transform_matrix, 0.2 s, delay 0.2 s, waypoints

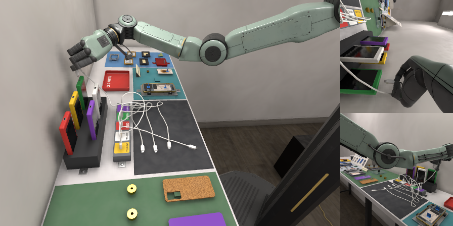R 743 523 210, 52 68 -52, -66 70 26, 0, tips 22 49 128, 26 61 131, 8 54 76, -14 51 67. Base. Camera 108 832 532, 44 -66 -61, -79 -61 9
matrix: -0.541 -0.660 0.521 0.743 -0.205 0.705 0.679 0.523 -0.815 0.261 -0.517 0.210; gripper: 0.000; thumb: 0.022 0.049 0.128; index: 0.026 0.061 0.131; middle: 0.008 0.054 0.076; ring: -0.014 0.051 0.067
base: 0.000 0.000 0.000

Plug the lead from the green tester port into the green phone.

matrix: -0.542 -0.658 0.523 0.743 -0.203 0.706 0.679 0.523 -0.816 0.262 -0.516 0.205; thumb: 0.023 0.054 0.126; index: 0.027 0.055 0.127; ring: -0.014 0.051 0.068
base: 0.000 0.000 -0.001
